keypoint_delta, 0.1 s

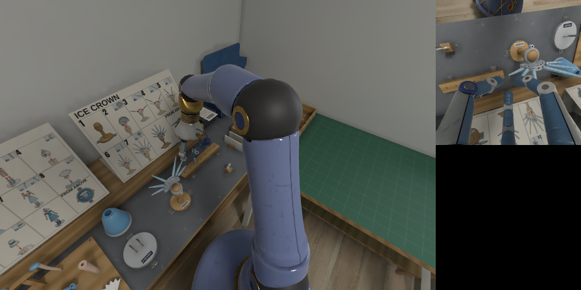R -111 525 448, -14 98 -16, -97 -17 -19, 25, tips 0 -21 147, 17 10 147, -18 10 147. Base. Camera 726, 0 73 69, 100 0 0

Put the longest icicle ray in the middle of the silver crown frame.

R497517533518501522518508515t500500500i500500500m500500500
